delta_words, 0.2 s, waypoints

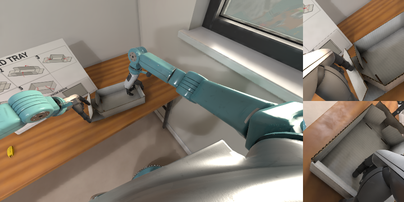R -87 501 423, 30 95 13, -86 33 -38, 35, tips 15 13 124, 14 82 124, 6 43 74. L -299 447 255, 28 96 -1, 42 -13 -90, 66, tips 15 10 124, 17 -99 125, 6 -43 75. Base. Camera 528, 0 82 57, 100 0 0

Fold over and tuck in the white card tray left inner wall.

R right 3 down 18 near 1 tipright 2 open 15t500500500i499531495m500500500 L right 6 up 12 away 6 tipnear 1 tipleft 2 close 3t500500500i502506502m500500500 B500500500
